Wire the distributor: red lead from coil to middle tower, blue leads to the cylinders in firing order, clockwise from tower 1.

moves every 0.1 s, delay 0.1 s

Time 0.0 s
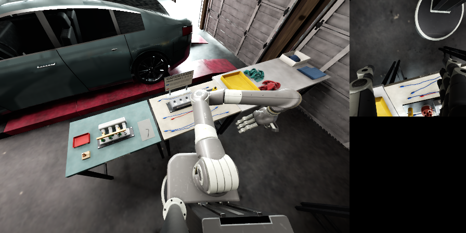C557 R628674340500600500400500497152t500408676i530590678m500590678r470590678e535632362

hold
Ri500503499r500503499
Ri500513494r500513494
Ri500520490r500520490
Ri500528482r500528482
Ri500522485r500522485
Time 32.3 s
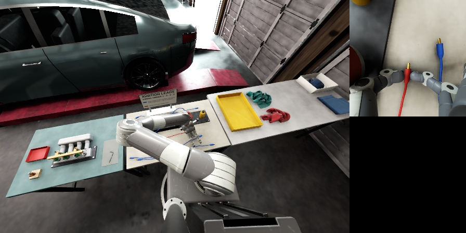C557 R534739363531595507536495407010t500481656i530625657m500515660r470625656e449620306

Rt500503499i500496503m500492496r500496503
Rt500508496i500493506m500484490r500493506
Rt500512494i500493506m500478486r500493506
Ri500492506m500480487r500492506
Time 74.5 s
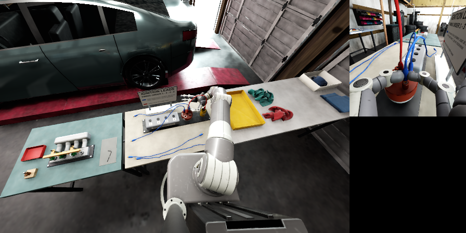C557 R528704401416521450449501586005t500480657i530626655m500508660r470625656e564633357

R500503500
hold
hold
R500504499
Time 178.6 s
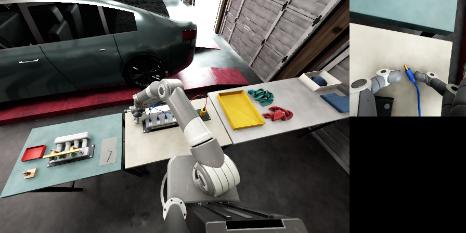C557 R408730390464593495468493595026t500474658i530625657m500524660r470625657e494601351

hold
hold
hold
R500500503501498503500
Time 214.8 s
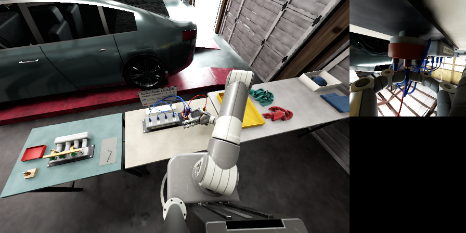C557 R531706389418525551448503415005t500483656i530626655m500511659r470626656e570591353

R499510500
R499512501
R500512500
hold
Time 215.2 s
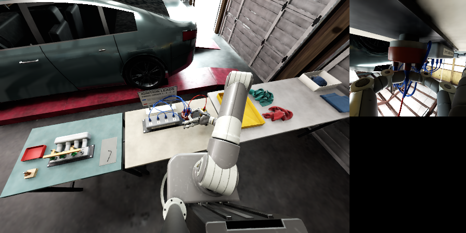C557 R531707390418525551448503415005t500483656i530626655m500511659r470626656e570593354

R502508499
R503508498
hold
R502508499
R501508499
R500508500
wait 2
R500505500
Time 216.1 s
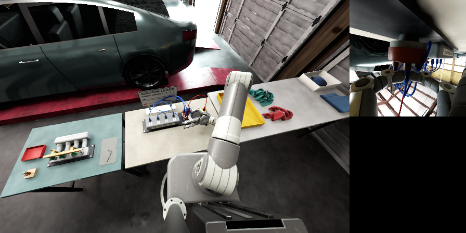C557 R531707390418525551448503415005t500483656i530626655m500511659r470626656e570593354

R500502500
R500500500
R500499500
hold
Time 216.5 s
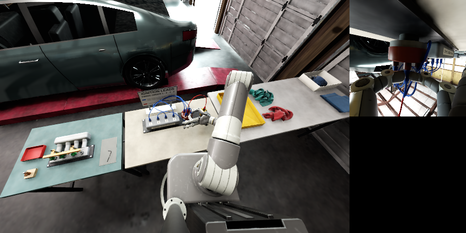C557 R531707389418525552447502415005t500483656i530626655m500511660r470626656e570592353

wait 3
R500499500
hold
hold
Rt500507497m500488494
R500500500t500499500m500499500
Rt500498500m500501500
Rt500497500m500503500
Rt500496500m500503500
Rt500492501m500510500
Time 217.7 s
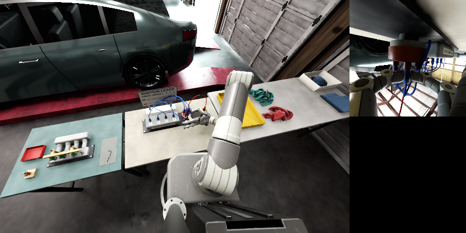C557 R531707389418525552447502415010t500480657i530626655m500514660r470626656e570592353

Rt500492501i500499501m500512500r500499501
Rt500496501m500508500
Rm500503500
R501500500i500499501
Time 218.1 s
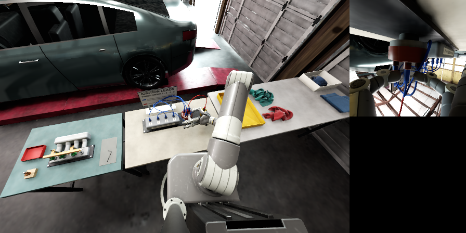C557 R531707389418525552447503415027t500474657i530626656m500524660r470625656e570592353

R506498497
R512496492
R521495486
R528496482
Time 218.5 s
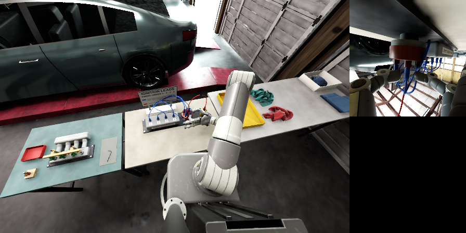C557 R535706387418525552447503415027t500474658i530625657m500524660r470625657e573591351

R534498479
R538499479
R541500482
R543499486
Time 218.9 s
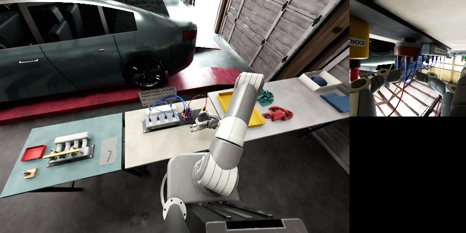C557 R550705378418525552447502415027t500474658i530625657m500524660r470625657e583592346

R545499490e523507488
R546499493e522508488
R546499494
R544498495
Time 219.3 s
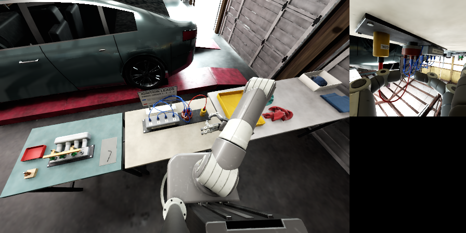C557 R570704374418525551447502415027t500474658i530625657m500524660r470625657e594595340

R537498496
R527499497
R514500499
hold
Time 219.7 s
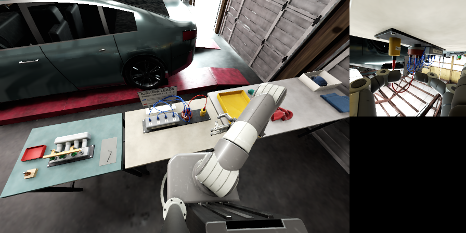C557 R585704372418525551447502415027t500474658i530625657m500524660r470625657e600597336

R499500500
hold
hold
hold
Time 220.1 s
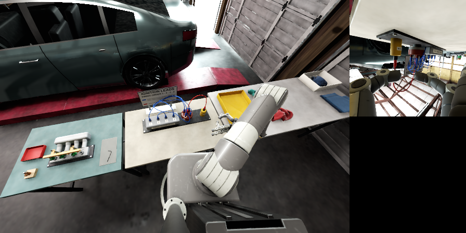C557 R585704372418525552447503415027t500474658i530625657m500524660r470625657e600597336

hold
hold
hold
hold
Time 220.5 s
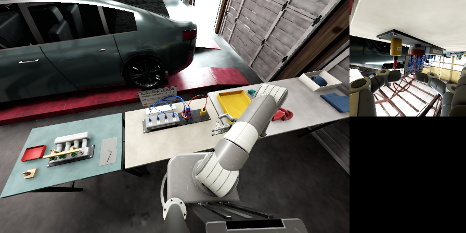C557 R585704372418525552447503415027t500474658i530625657m500524660r470625657e600597336

hold
hold
hold
hold
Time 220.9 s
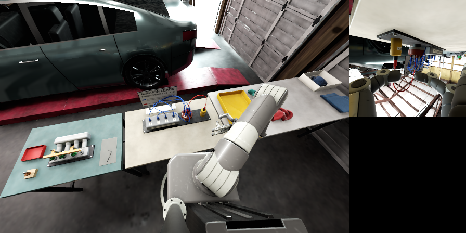C557 R585704372418525552447503415027t500474658i530625657m500524660r470625657e600597336

done
